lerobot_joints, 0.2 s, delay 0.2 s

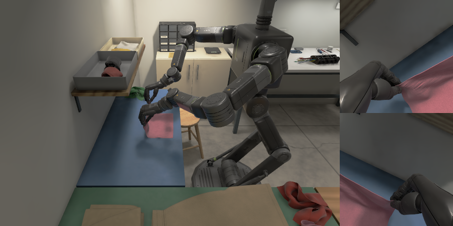R joints 86 30 -123 98 7 -47 126, 551 -71 900, 28 28 -92, 96 -2 29, 0, tips 14 41 125, 21 50 126, 5 49 125, -13 47 122, -28 49 109. L joints 68 40 -96 100 11 -57 90, 553 137 901, 29 -5 -96, -96 2 -29, 0, tips 14 -42 125, 21 -53 126, 4 -50 126, -13 -47 122, -28 -49 109. Torso joints 369. Base. Camera 430 1033 1538, -1 -84 -55, -100 1 0
{"right_j1.pos": 85.8, "right_j2.pos": 29.7, "right_j3.pos": -122.6, "right_j4.pos": 98.1, "right_j5.pos": 7.1, "right_j6.pos": -47.4, "right_j7.pos": 125.9, "right_grip.pos": 0, "right_thumb_x.pos": 14.4, "right_thumb_y.pos": 40.6, "right_thumb_z.pos": 124.9, "right_index_x.pos": 20.9, "right_index_y.pos": 50.2, "right_index_z.pos": 125.6, "right_middle_x.pos": 4.6, "right_middle_y.pos": 49.4, "right_middle_z.pos": 125.0, "right_ring_x.pos": -12.6, "right_ring_y.pos": 47.4, "right_ring_z.pos": 121.9, "right_little_x.pos": -27.8, "right_little_y.pos": 48.8, "right_little_z.pos": 108.8, "left_j1.pos": 68.1, "left_j2.pos": 39.7, "left_j3.pos": -96.2, "left_j4.pos": 100.4, "left_j5.pos": 11.5, "left_j6.pos": -57.4, "left_j7.pos": 90.2, "left_grip.pos": 0, "left_thumb_x.pos": 14.2, "left_thumb_y.pos": -42.3, "left_thumb_z.pos": 125.2, "left_index_x.pos": 21.4, "left_index_y.pos": -52.7, "left_index_z.pos": 126.4, "left_middle_x.pos": 4.1, "left_middle_y.pos": -50.0, "left_middle_z.pos": 125.9, "left_ring_x.pos": -12.8, "left_ring_y.pos": -47.2, "left_ring_z.pos": 121.6, "left_little_x.pos": -28.0, "left_little_y.pos": -49.4, "left_little_z.pos": 109.2, "t1.pos": 368.6, "forward.pos": 0.0, "left.pos": 0.0, "turn_left.pos": 0.0}

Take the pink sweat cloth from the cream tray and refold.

{"right_j1.pos": 81.4, "right_j2.pos": 32.4, "right_j3.pos": -122.7, "right_j4.pos": 109.3, "right_j5.pos": -3.2, "right_j6.pos": -60.7, "right_j7.pos": 129.5, "right_grip.pos": 0, "right_thumb_x.pos": 16.7, "right_thumb_y.pos": 57.5, "right_thumb_z.pos": 118.6, "right_index_x.pos": 19.9, "right_index_y.pos": 40.4, "right_index_z.pos": 121.9, "right_middle_x.pos": 4.7, "right_middle_y.pos": 45.8, "right_middle_z.pos": 123.3, "right_ring_x.pos": -12.6, "right_ring_y.pos": 47.4, "right_ring_z.pos": 121.9, "right_little_x.pos": -27.7, "right_little_y.pos": 49.4, "right_little_z.pos": 109.2, "left_j1.pos": 63.7, "left_j2.pos": 44.1, "left_j3.pos": -98.1, "left_j4.pos": 111.6, "left_j5.pos": -0.8, "left_j6.pos": -63.6, "left_j7.pos": 96.8, "left_grip.pos": 0, "left_thumb_x.pos": 16.7, "left_thumb_y.pos": -59.3, "left_thumb_z.pos": 119.0, "left_index_x.pos": 19.9, "left_index_y.pos": -40.4, "left_index_z.pos": 122.3, "left_middle_x.pos": 4.6, "left_middle_y.pos": -45.1, "left_middle_z.pos": 123.5, "left_ring_x.pos": -12.8, "left_ring_y.pos": -47.7, "left_ring_z.pos": 121.6, "left_little_x.pos": -28.0, "left_little_y.pos": -49.3, "left_little_z.pos": 109.2, "t1.pos": 369.9, "forward.pos": 0.0, "left.pos": 0.0, "turn_left.pos": 0.0}
